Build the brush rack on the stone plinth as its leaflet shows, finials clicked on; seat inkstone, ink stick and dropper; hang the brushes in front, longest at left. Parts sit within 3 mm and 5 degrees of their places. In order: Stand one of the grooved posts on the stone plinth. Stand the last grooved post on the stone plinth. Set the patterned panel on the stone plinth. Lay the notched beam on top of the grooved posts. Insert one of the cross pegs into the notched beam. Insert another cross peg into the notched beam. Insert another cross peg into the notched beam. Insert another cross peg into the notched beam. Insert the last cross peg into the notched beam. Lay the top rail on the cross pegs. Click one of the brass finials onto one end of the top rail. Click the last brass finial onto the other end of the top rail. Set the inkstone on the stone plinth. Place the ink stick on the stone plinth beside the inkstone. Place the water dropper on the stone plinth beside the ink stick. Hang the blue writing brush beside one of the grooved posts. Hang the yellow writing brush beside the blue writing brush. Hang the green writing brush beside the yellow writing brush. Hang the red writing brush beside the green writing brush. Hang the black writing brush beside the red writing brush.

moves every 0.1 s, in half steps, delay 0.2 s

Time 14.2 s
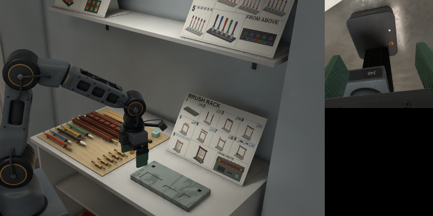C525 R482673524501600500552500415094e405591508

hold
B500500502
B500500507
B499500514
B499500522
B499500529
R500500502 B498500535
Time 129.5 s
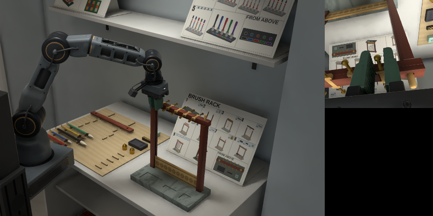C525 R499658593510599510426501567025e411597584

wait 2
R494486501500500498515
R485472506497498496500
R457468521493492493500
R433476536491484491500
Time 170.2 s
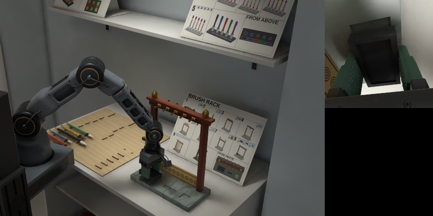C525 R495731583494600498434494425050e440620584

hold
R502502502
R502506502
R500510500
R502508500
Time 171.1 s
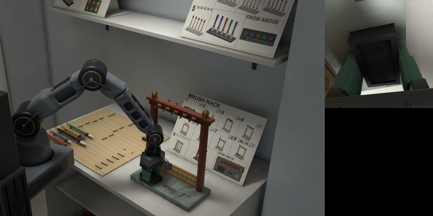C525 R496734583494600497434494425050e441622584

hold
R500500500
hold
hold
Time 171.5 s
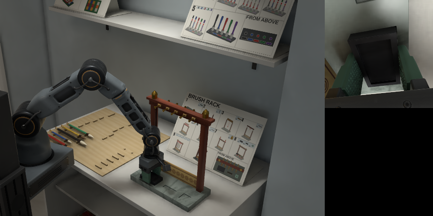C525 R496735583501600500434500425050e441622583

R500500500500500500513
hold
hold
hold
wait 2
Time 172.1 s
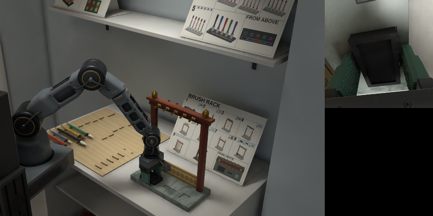C525 R496735583501600500434500425063e441622583

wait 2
R496484501500500500465
R488468504500500498500
R463458512501498496500
R439458523505498493500
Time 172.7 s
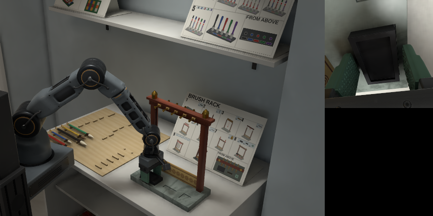C525 R495732584501600500434501425063e439619583

R428464543505498493500
R428474561505498495500
R446486583506498497500
R468494596506498497500
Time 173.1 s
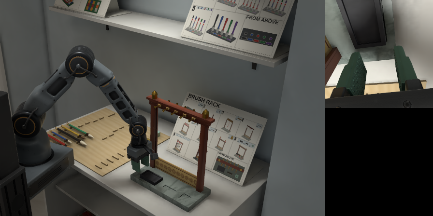C525 R483725590506600502435506424037e430610585

R491498604506498497500
R506500606504498499500
R516500609504498501500
R522500608
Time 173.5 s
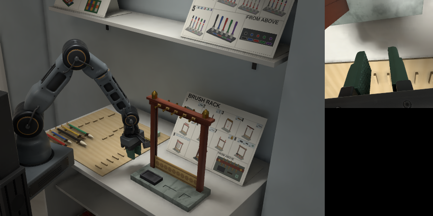C525 R477724611508599506436510424028e424606593

R525500603
R525502603500500502500
R526504605501500504500
R523508604499500504500
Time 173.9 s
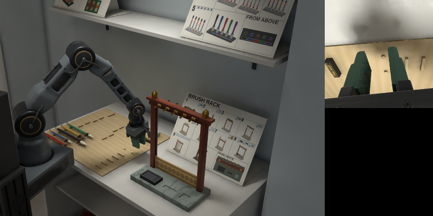C525 R482724636507600507436510423028e427613607

R523512600497502505500
R521516600493502505500
R519528588493502505500
R515538571493504505500
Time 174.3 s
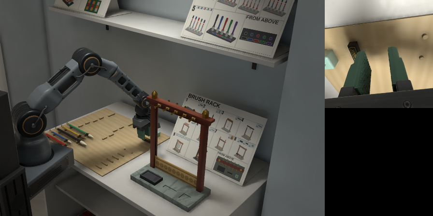C525 R487726655504600505435506424028e430621616

R508540541
R505534518
R502520502500500500500
hold
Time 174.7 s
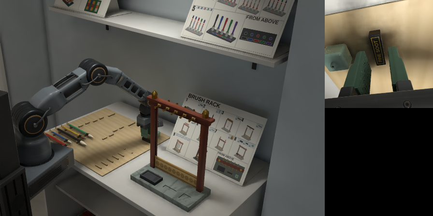C525 R489734668501600500434500425028e434636626

hold
hold
R500508500
R500516500
R500520500
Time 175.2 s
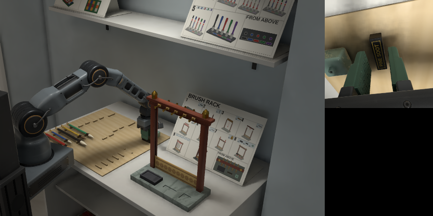C525 R489735668500600500434500425028e434637626

R500518500
hold
R500504500
hold
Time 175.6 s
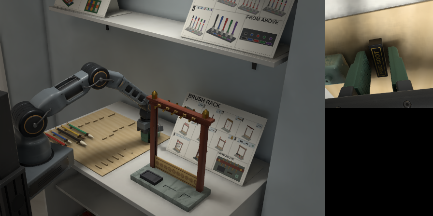C525 R489739668500600500434500425028e435639627

R500500500500500500472
hold
hold
hold
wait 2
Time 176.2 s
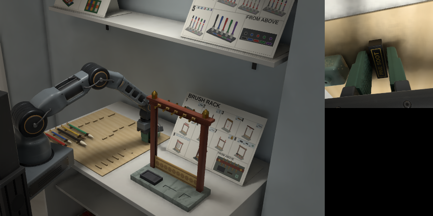C525 R489739668500600500434500425020e435640627

hold
hold
R497484496
R494468489502500500500
R482458462504500499500
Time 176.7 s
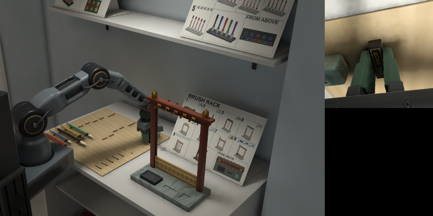C525 R489739668500600500434500425015e435640627

R470458436504500499500
R464462418504500497500
R462466409504500497500
R465470402504498497500
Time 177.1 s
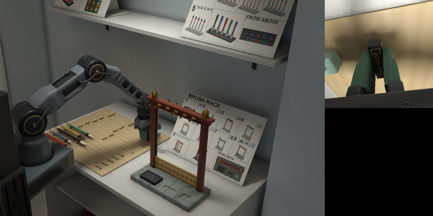C525 R486731661501600502434502425015e432628622

R473474397503498495500
R478482394501500496500
R482486395501500496500
R490490394501500494500
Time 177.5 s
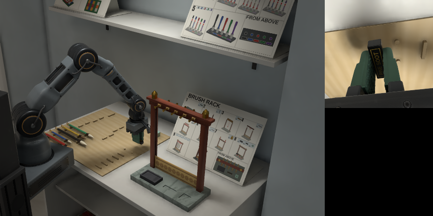C525 R478725640504600506435507424015e426613610

R498492391499500494500
R508494390497500494500
R519496394497500494500
R529500397495500497500
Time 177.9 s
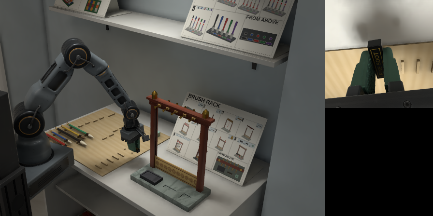C525 R476722614509599507435511424015e423605595

R539502397495500497500
R550502404496502499500
R561504408496502501500
R573506416497502505500
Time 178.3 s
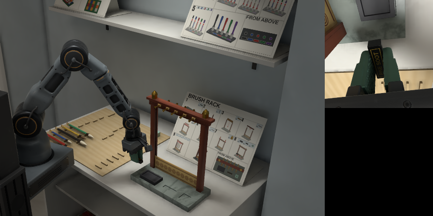C525 R482722592511599504436511424015e426607585

R580508427495502509500
R586512439492500515500
R589516448491500522500
R579524460488500526500
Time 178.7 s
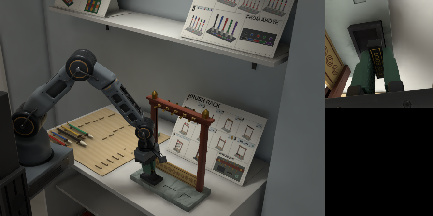C525 R495723577508600502434507425015e433613579

R564530470485500524500
R538534484488500516500
R516532496
R502520500
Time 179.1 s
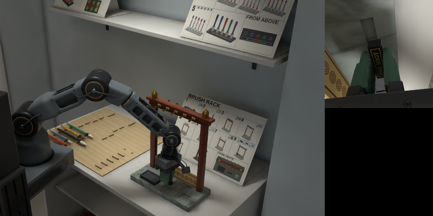C525 R512728567490599494435489425015e447632576

R500508500500500500500
hold
hold
hold
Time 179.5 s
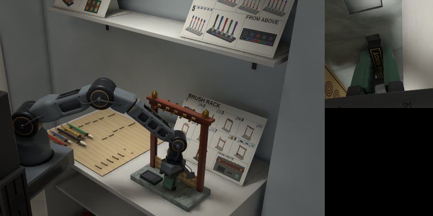C525 R514732566487599492435485426015e450638576

R500504502
R500508502
R502510500
R504506499500500498500
R506504499501500496500
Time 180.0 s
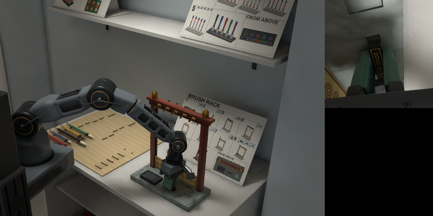C525 R514733566487599492435485426015e450638576

R504504501506500487500
R500508500511500478500
R500508500511500480500
R500504500506500489500
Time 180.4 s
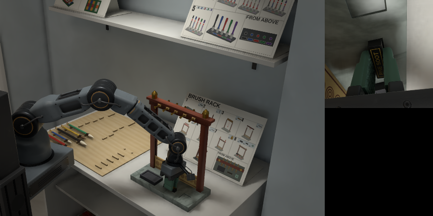C525 R515734566491599493434489425015e450638576

hold
hold
R500500500500500500513
hold
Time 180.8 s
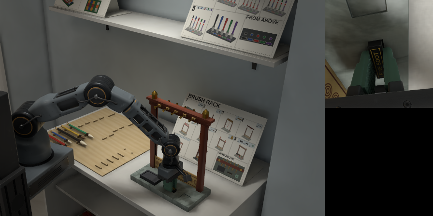C525 R515735566501600499434500425015e448634575

hold
hold
hold
hold
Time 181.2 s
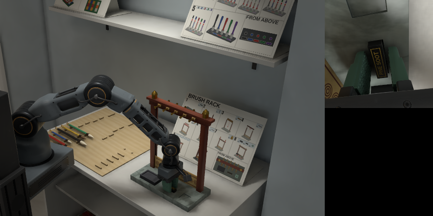C525 R515735566501600499434500425028e448634574

R494484503500498500518
R487468510500494498500
R465452525501484492500
R443448541502476488500
R425452552504472485500
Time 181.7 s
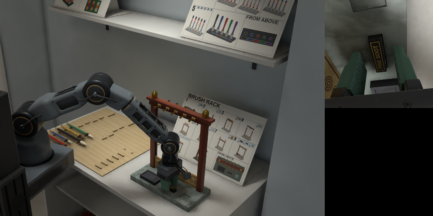C525 R513732567502600499435500424046e446631575

R416464559502468488500
R413476566503468491500
R416484573503468493500
R423490580501466496500
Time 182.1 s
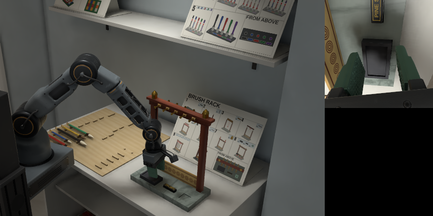C525 R496722579513599502455508411046e431610581

R432494589500464498500
R448496599500462498500
R461496603502462498500
R477496606501462496500
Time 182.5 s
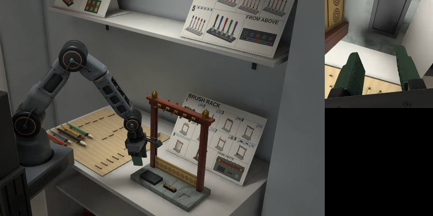C525 R482720595515599506476509403046e423604587

R492496608499460496500
R508496610500460498500
R519496612500462498500
R527496611498464498500
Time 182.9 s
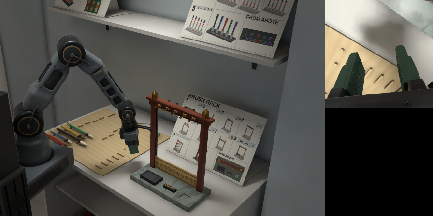C525 R477719620516598510509509401046e420604599

R533498612498464498500
R538500610496464501500
R542502605494466503500
R544506603494466503500
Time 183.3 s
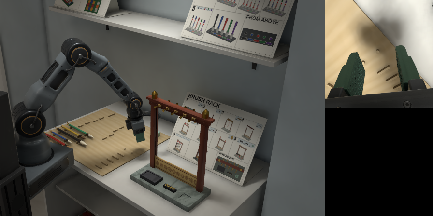C525 R482718641514598512532507405046e423609607

R545510600492466503500
R545512596491466505500
R543518589489466508500
R539530573487468508500
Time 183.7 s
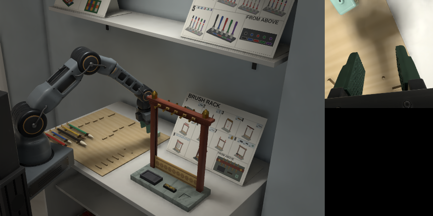C525 R491719663509599510555503416046e429622618

R530540554487472508500
R517542532493482505500
R508536513
R503520504
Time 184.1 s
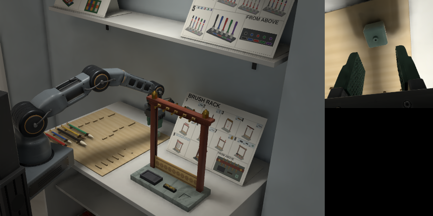C525 R499725679501600501573500431046e436646629

hold
R500502500500500500500
hold
hold
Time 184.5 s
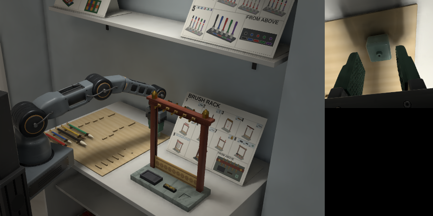C525 R500730680500600500575500433046e437653630

R500516500
R502532500
R502540500
R500534500
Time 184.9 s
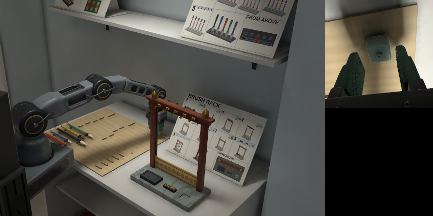C525 R500732680500600500575500434046e437656631

R500520500
R500508500
hold
R500500500500500500460
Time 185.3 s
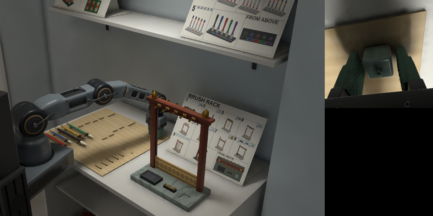C525 R500738680500600500575500433046e438660631

R500500500500500500460
R500500500500500500460
R500498500
hold
R500500500500500500462
hold
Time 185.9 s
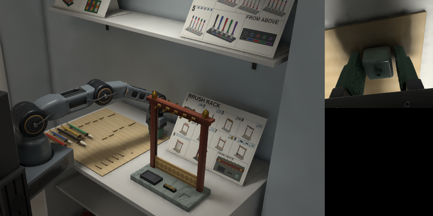C525 R500738680500600500575500433034e438660631

hold
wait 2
R497484496
R496470486500498498500
R488464459501496494500
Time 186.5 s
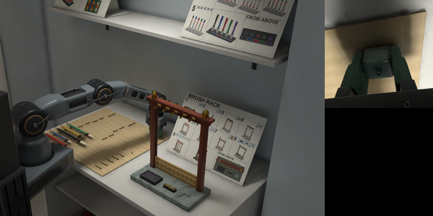C525 R500738680500600500575500433033e438658631

R480470434501496492500
R471472415501494492500
R463474402501494492500
R456478397501494494500
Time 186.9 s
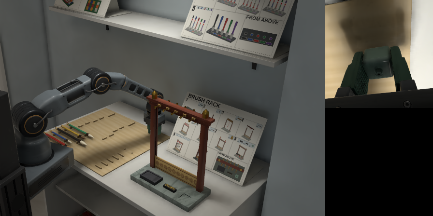C525 R497731670505600501576497435033e435637625

R456480395499496496500
R458484395499496496500
R460486395499496496500
R462488392499498496500
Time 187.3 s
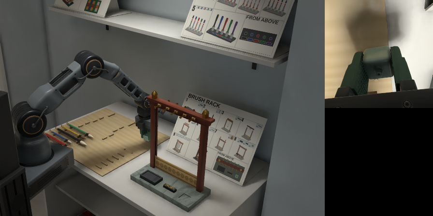C525 R489727651510599502578494438033e431622616

R466490392499498496500
R474492393
R482492390500500498500
R493492388497502496500
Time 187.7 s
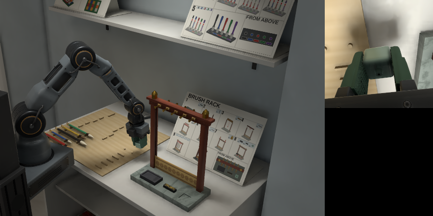C525 R481724626514599503580491440033e425608602

R505492386
R520494392498500498500
R534496392498502498500
R548496398496502499500
